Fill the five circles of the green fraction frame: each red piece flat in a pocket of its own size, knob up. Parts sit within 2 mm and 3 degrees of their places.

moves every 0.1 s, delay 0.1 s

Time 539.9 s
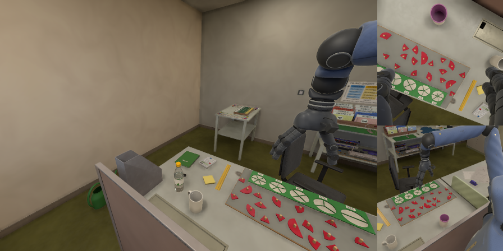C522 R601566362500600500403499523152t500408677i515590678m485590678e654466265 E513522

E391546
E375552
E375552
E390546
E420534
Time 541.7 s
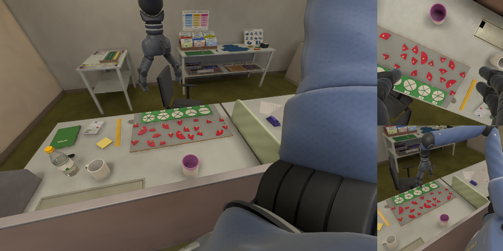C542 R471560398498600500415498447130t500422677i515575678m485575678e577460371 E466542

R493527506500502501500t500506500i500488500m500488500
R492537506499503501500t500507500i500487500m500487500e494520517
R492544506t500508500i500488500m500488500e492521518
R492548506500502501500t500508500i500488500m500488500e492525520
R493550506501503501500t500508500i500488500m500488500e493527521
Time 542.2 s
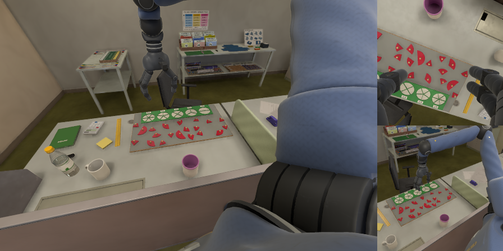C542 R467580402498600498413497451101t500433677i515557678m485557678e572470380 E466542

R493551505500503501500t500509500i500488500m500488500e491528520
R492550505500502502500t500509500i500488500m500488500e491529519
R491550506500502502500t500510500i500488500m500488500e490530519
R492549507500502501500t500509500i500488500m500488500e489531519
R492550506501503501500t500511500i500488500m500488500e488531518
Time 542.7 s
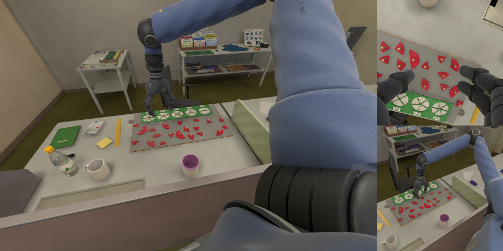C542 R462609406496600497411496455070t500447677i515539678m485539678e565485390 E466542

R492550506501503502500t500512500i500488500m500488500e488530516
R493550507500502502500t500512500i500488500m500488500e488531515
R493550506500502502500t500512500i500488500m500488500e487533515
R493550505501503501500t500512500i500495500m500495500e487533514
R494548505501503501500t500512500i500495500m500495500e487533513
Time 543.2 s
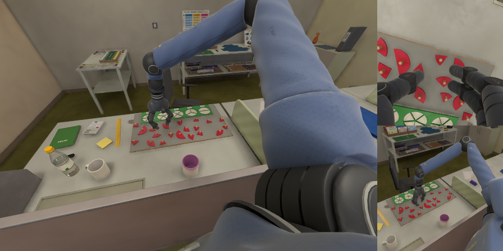C542 R458638410495600497409494459035t500464677i515522678m485522678e556501398 E466542

R496545503500502501500t500512500e490532511
R497536501500502502500t500501500i500498500m500498500e498534510
R499526500501502502500t500503499i500496499m500496499e507535509
R500515500t500503500i500499500m500499500e509529507
R500506499500501501500t500505499i500498499m500498499e506519504
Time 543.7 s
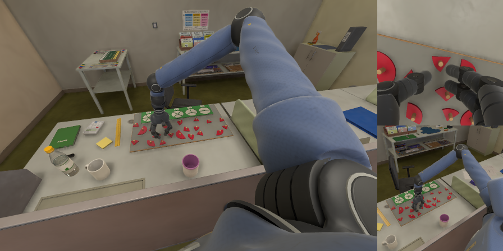C542 R456659412493600497407493463021t500474676i515518678m485518678e555517402 E466542

Rt500504499i500498499m500498499e503510502
R499499498t500500501i500501500m500501500
Rt500502500i500499500m500499500
Rt500502499i500499500m500499500
R500498499t500501499i500501500m500501500
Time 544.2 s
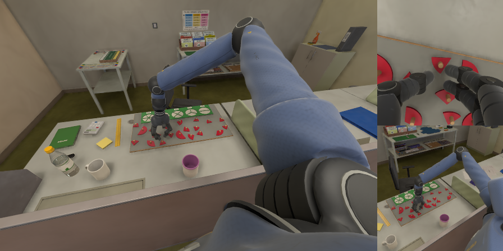C542 R456660412492600497407492464014t500480676i515516677m485516677e556519403 E466542

Rt500503499i500499500m500499500
Rt500499501i500501501m500501501
R499497498t500502500i500498500m500498500
Rt500500501i500502500m500502500
hold
hold
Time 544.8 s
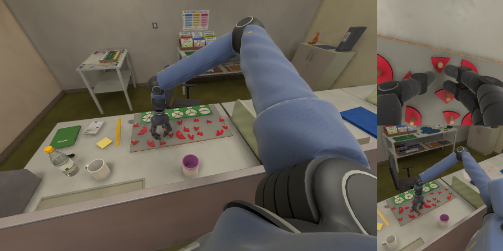C542 R456660412492600497407492464014t500481676i515517678m485517678e556519403 E466542

R500502499e501510502
R500506499501500499500e501515503
R501511499e502521504
R500514499e502522504
R500515499e499516503
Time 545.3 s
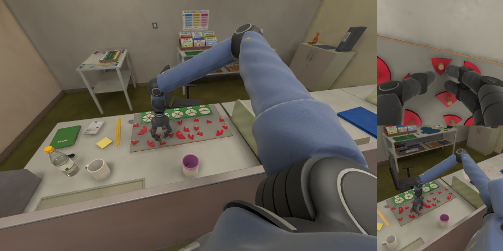C542 R456665412493600498407493464015t500481676i515518678m485518678e557526404 E466542

R500514499t500504500i500497500m500497500e497512502
R500508499t500505500i500496500m500496500e498507501
R500504498e500505501
R500502498t500505500i500497501m500496500e500505501
Rt500505500i500503501m500496500e498502500
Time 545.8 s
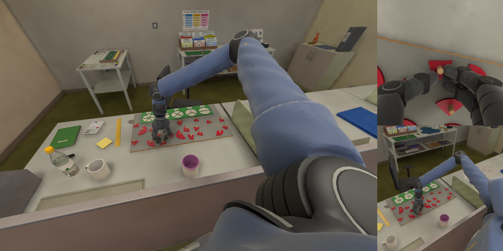C542 R456669412493600498407493464006t500485677i515514677m485514678e556530405 E466542

Rt500505500m500496500
R500501498t500499500m500496501
R500497498m500496501
R499490499500501500500t500501500m500499500
R497479504t500505499i500499500m500499499
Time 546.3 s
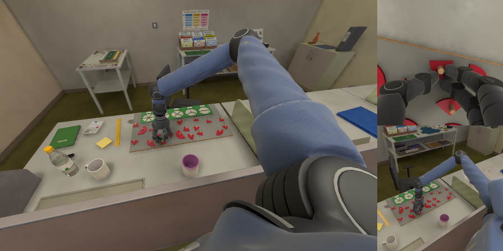C542 R456667412493600498407493464004t500486677i515517678m485509679e556527404 E466542

R494473512501502500500t500506498i500498499m500499498
R489480526501504499500t500503500i500498500m500497500
R483490538501504499500t500502501i500496501e478498501
R480497544501504499500t500501501i500497501e471503502
R480499546501504499500i500496500m500499500e470505501
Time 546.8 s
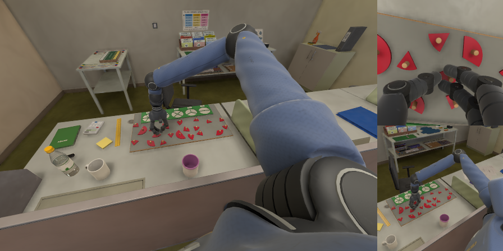C542 R449660429494600499405494470000t500492677i515514678m485507678e549525404 E466542

R480499546501504500500i500494500e468508501
R480498547502504500500e465509500
R480497547502504500500i500498500e462510499
R479498547502504499500t500503499i500500499m500498499e459516498
R479498548502504499500i500500499e458527498
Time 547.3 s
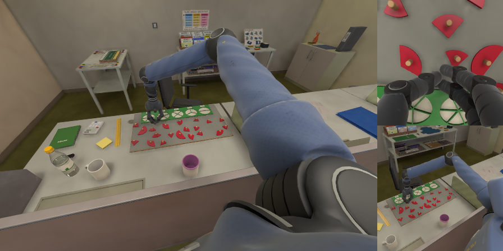C542 R438659456495600500403495477000t500492677i515509678m485507678e529529404 E466542

R479499547502504500500m500497499
R481500545502504500500t500502499
R481499542502504499500m500498499
R485500533502504499500t500501499
R489502523502503499500
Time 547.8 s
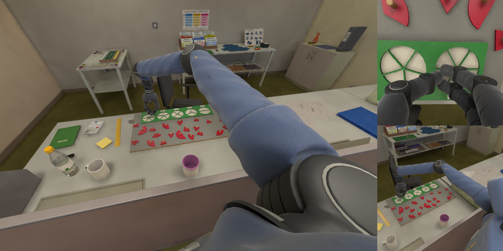C542 R429660479496600501401497485000t500493676i515509678m485506678e503541399 E466542

R495506512502502500500t500502499
R498509502
R501506499
hold
hold
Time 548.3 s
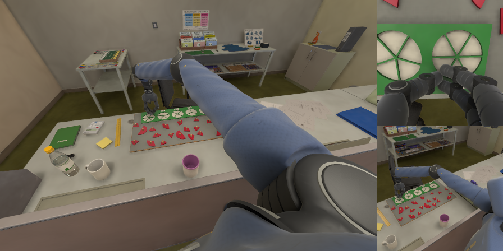C542 R427663483496600502401497487000t500493676i515509677m485506678e497546397 E466542

hold
R502493494
R505489489t500499500i500501500m500501500
R511489478t500493500i500506500m500507500e528485509
R516493466t500488500i500509500m500511500e540482511
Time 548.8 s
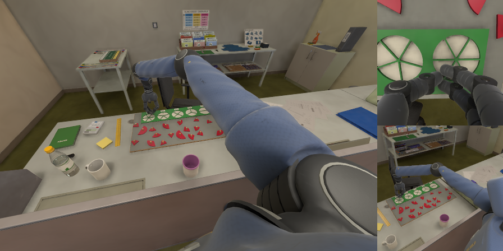C542 R429660478497600503401497487000t500491676i515510677m485508678e507540400 E466542

R519495457499499501500
R519498454i500505501
R520499453
R519499453t500499500e538497505
R520499453498500501500e536495503
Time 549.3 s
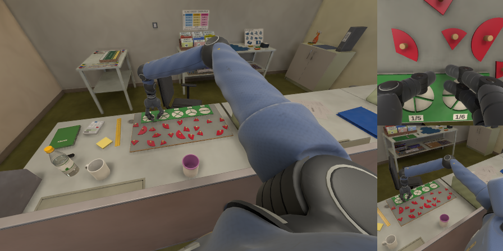C542 R439660454495600503401496486014t500481676i515518678m485518678e534533405 E466542

R520499452
R520499452498499500500
R520498453498499500500
R520500453e529502500
R520500454498500501500e526502499
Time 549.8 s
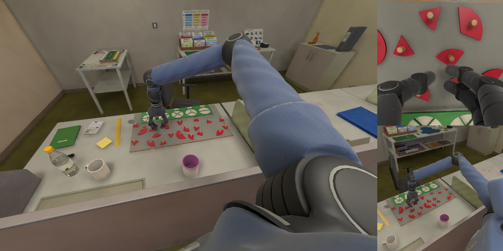C542 R450660429494600501401494485015t500481676i515518678m485518678e553531405 E466542

R518500457e524500498
R516501462498499500500e520504499
R511504475e512506500
R506507487
R502506494
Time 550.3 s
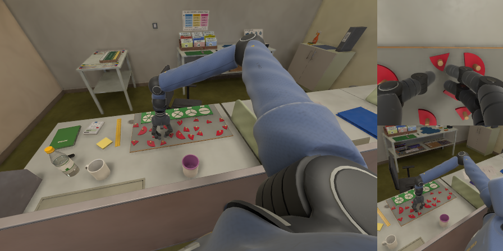C542 R457662412493600500401493485015t500481676i515518678m485518678e562532405 E466542

hold
hold
R500498498
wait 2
R499499499
hold
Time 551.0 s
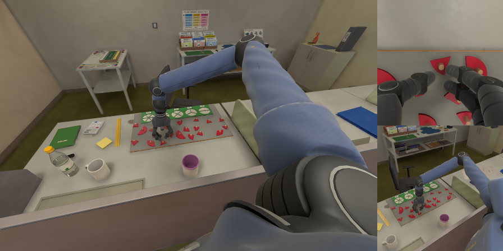C542 R458663412493600499401493485015t500481676i515518678m485518678e562532405 E466542

hold
hold
R501505499500500501500
R501512499
R501513499
R500510499t500503500i500495500m500496500
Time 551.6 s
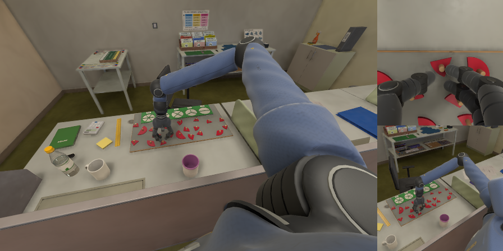C542 R458667412493600499401493485015t500481676i515518678m485518678e562535405 E466542

R499507499t500504500
R499503498i500494499m500495500
R501503498t500504500i500496500m500495500
Rt500499500i500496500m500495500
Rm500495500
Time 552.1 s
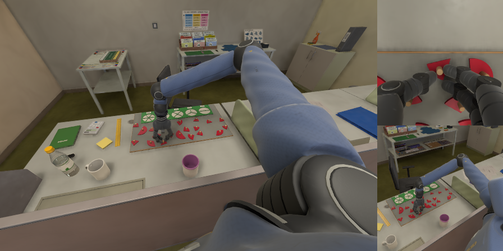C542 R458669412492600499402492485007t500484677i515514678m485512678e562537405 E466542

R501502499m500495500
R502497499i500496500
R502491500i500495500m500499500
R498480505501501500500t500503499i500500499m500499499e499489499
R493473512501502500500t500505499i500499499m500498499
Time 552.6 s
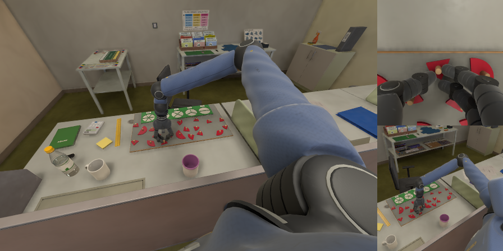C542 R458666412492600499401492485004t500482677i515510678m485507678e563534404 E466542

R487479525501504499500t500505499m500497499
R483491536501505499500i500499500
R480497544501505499500t500503501i500497501m500501501e473501502
R479498546501505500500e469502502
R479497547502505500500t500503501i500497501e468503501
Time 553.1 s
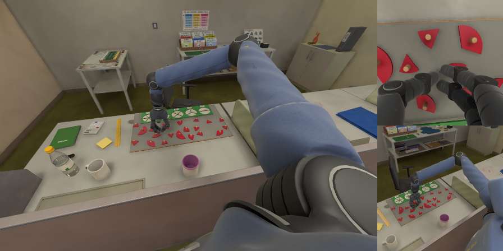C542 R450660431493600500400493493000t500488676i515509678m485505678e551532405 E466542

R480497547502505500500t500501500i500499500m500501500
R482498540502504500500t500504499i500497499m500498499
R490498521m500497499
R497498505t500503499i500497499
Rt500502499m500498499
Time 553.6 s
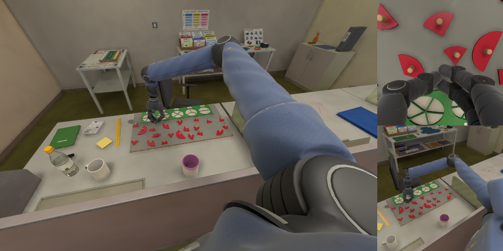C542 R442659450494600502400494499000t500491676i515506678m485505678e540533405 E466542

Rt500501499i500499499m500499499
Ri500499500
hold
R500497499
R500493499t500498500i500503500m500503500
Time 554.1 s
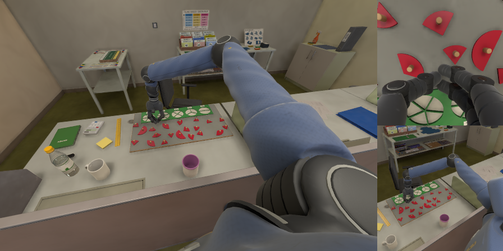C542 R442659450493600503400494499000t500491676i515506678m485505677e540533405 E466542

R500486498t500493501i500509500m500509501
R500474498t500490501i500512500m500512501
R500465499m500510501
R499471499
R499481499
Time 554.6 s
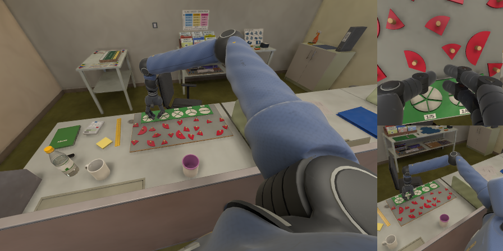C542 R442646450493600503400493499013t500481677i515517678m485517678e542527405 E466542

R499491499
R500496499
Re495500500
hold
hold
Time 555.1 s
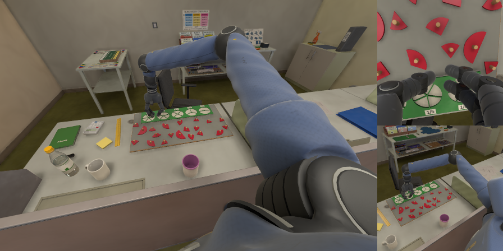C542 R442644450494600503400494499015t500481677i515518678m485518678e542525404 E466542

hold
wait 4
R502498495
R505498491
R510498481
R514499471499500500500
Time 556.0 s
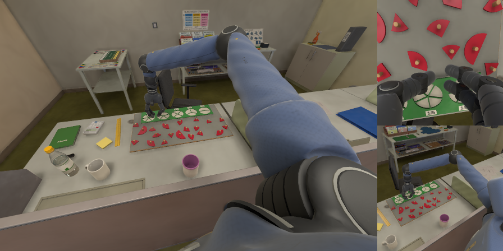C542 R443644448493600503400493499015t500481677i515518678m485518678e546525404 E466542

R517499465e524501500
R519498461499500501500e526500499
R519498460e528500498
R519502460e525503498
R519512461498499500500
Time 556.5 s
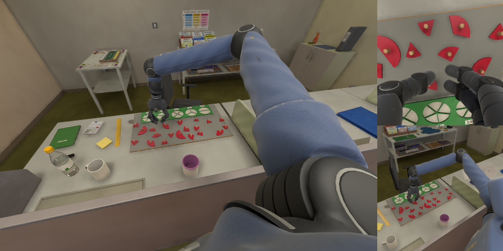C542 R453644428492600502400492499015t500481677i515518678m485518678e562524403 E466542

R518522464
R514532471
R509535480e504519502
R504526489499500500500
R501514496
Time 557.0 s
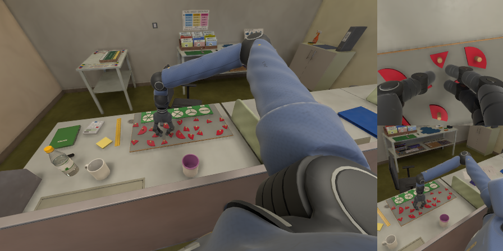C542 R461660413492600500400492498015t500481677i515518678m485518678e566532404 E466542

R500504498
R500500498
hold
hold
R499505499
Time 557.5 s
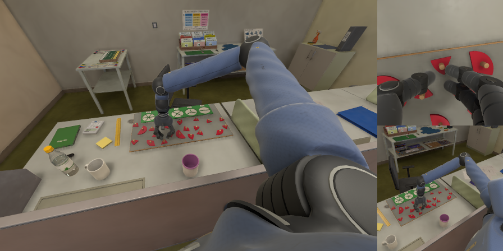C542 R461662413492600500400492498015t500481677i515518678m485518678e567533404 E466542

R499512499
R500514499
R500511499t500505500i500496500m500495500
R500506498t500506500m500494500
R500503498i500495500
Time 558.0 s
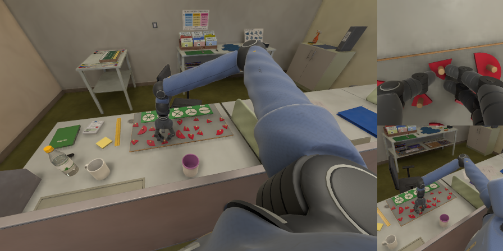C542 R460668413492600500400492498008t500484677i515515678m485515678e565537405 E466542

Rt500506500i500496501m500494500
Rt500501500m500494500
Rt500501499i500495500
R500503499t500504498i500498499m500499499
R501498499t500508497i500497498m500498498
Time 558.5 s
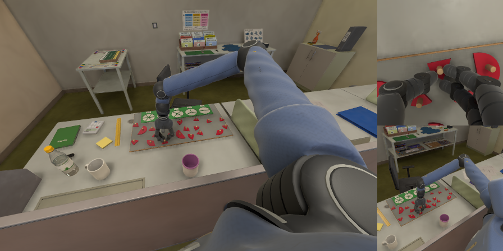C542 R460668413492600500400492498004t500484677i515514678m485509679e566537405 E466542

R501491499i500497499m500498498
R497480504501501500500e499488499
R494473512501502500500t500503499i500498500
R487479525501502499500i500499500
R482490536500502499500t500501500m500499500
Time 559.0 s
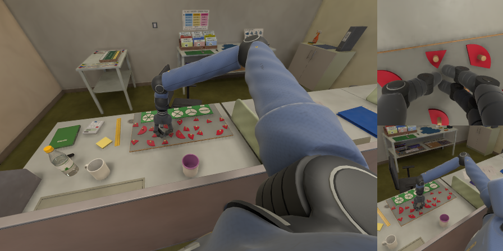C542 R457659419492600501400492501000t500492675i515512677m485507677e563532405 E466542

R478497544500502499500e471500503
R478499546501502499500e467502503
R477498546502503500500i500499500m500499500e467503502
R477498546502503500500
R478497547502502500500t500501500m500498500
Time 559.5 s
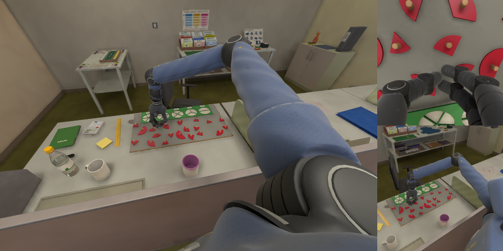C542 R446659445493600501400493505000t500492675i515511677m485507677e546533405 E466542

R477497547503502500500
R478499546503503499500e453508497
R482498537t500502499i500499499
R490497517502501500500m500498499
Ri500499500
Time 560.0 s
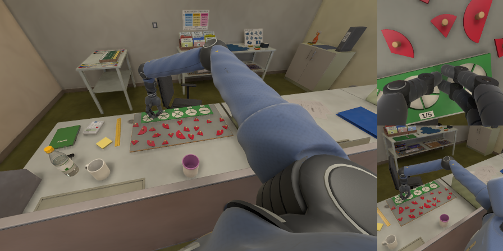C542 R436659466494600503401494509000t500493675i515510677m485506678e527536404 E466542

hold
R500496499500500500500t500501500
R499493499t500497500i500503500m500503500
R499486499t500491501i500506501m500509501
R500473498t500489501i500508501m500511501
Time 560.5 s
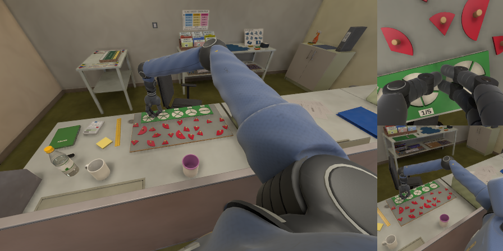C542 R436656466494600503401494509000t500490675i515512677m485509677e528535404 E466542

R500465498t500491501m500509501
R500470498m500505500
R499480499
Ri500501500
hold
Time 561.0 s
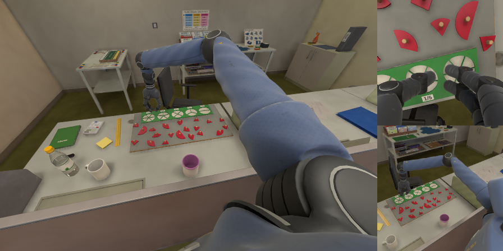C542 R436644466494600503401494509014t500481676i515518678m485518678e529529404 E466542

R500499499
hold
hold
hold
hold
R501498496500499500500
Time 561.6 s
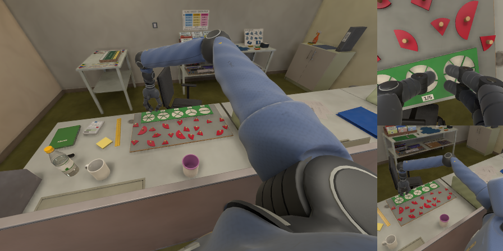C542 R436644466494600503401494509015t500481676i515518678m485518678e529529403 E466542

R504498491500498500500
R509498481500497500500e514497501
R514498472500496500500e522497502
R516498465499496501500e529498502
R518498463499496501500e530497501
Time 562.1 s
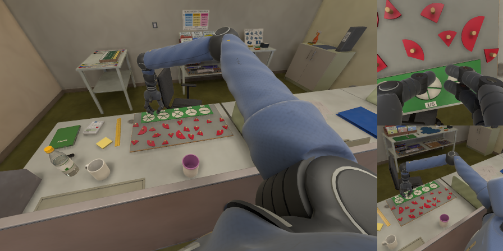C542 R441644454494600503400493503015t500481676i515518678m485518678e540526404 E466542

R519499461499496500500
R518499462499496500500
R518499462499496500500
R518499462499496500500e524501499
R518499461498496500500e525499498
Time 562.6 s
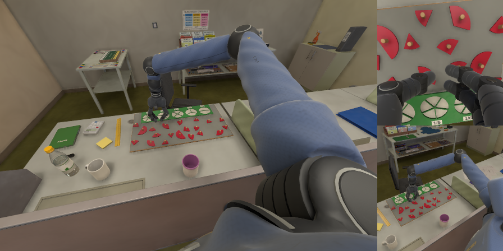C542 R452644434493600502400493495015t500481676i515518678m485518678e557524404 E466542

R518502461498496500500e524501498
R518511463499496500500
R517522465499496500500
R513533472498496500500
R508536481499496500500e504520502
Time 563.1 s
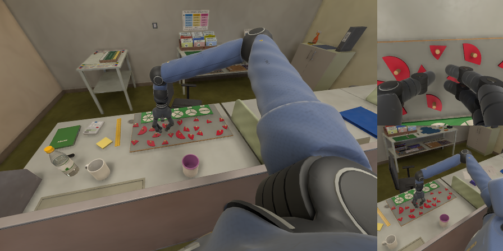C542 R461654415492600500401492488015t500481676i515518678m485518678e568529404 E466542

R503527489e500514502
R501514495
hold
R500500498
hold
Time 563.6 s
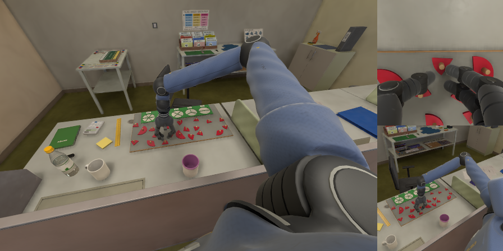C542 R462662412492600500401492486015t500481676i515518678m485518678e567533404 E466542

R500499499
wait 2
R500505499499500500500
R500511499
R499513499
R499510499t500504500i500496500m500496500
